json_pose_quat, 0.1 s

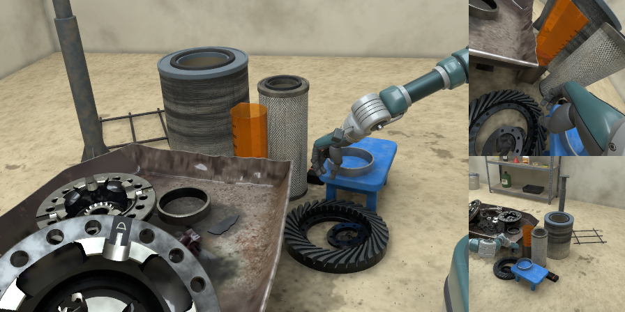R 453 -450 180, 0 0 -100, 85 -53 0, 19, tips 15 31 125, 25 65 126, 6 64 126, -10 41 63, -22 40 57. Camera 380 626 825, 25 -84 -48, -96 -26 -6
{"arm": {"position": [0.453, -0.450, 0.180], "rotation": [0.001, -0.874, -0.486, 0.000], "gripper": 0.019, "thumb": [0.015, 0.031, 0.125], "index": [0.025, 0.065, 0.126], "middle": [0.006, 0.064, 0.126], "ring": [-0.010, 0.041, 0.063], "little": [-0.022, 0.040, 0.057]}}

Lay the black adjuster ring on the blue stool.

{"arm": {"position": [0.448, -0.436, 0.164], "rotation": [0.002, -0.838, -0.546, 0.004], "gripper": 0.036, "thumb": [0.015, 0.021, 0.125], "index": [0.024, 0.073, 0.126], "middle": [0.006, 0.072, 0.126], "ring": [-0.010, 0.041, 0.065], "little": [-0.021, 0.040, 0.058]}}
